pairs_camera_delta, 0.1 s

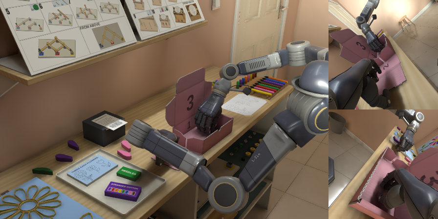R 181 80 1458, -6 88 46, -63 33 -71, 16, tips 16 35 122, 21 65 124, 4 66 124, -12 69 122, -27 72 109. L 13 161 1264, 4 74 68, -55 58 -60, 30, tips 16 -16 107, 16 -78 108, 6 -44 74, -10 -40 66, -22 -39 59. Base. Camera 727, 2 -90 -44

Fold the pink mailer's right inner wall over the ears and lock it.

R: position x=+2 y=+14 z=+10 rotation rx=+0.4 ry=-0.2 rz=-0.5 grip=-4 thumb thumb_x=+0 thumb_y=-2 thumb_z=+1 index index_x=+0 index_y=+0 index_z=+1 middle middle_x=+0 middle_y=+1 middle_z=+1 little little_x=+0 little_y=+0 little_z=+0 | L: position x=-2 y=+0 z=+0 grip=-1 thumb thumb_x=+0 thumb_y=+0 thumb_z=+0 index index_x=+0 index_y=+0 index_z=+0 middle middle_x=+0 middle_y=+0 middle_z=+0 ring ring_x=+0 ring_y=+0 ring_z=+0 little little_x=+0 little_y=+0 little_z=+0 | base forward=+0 left=+0 turn_left=+0.0
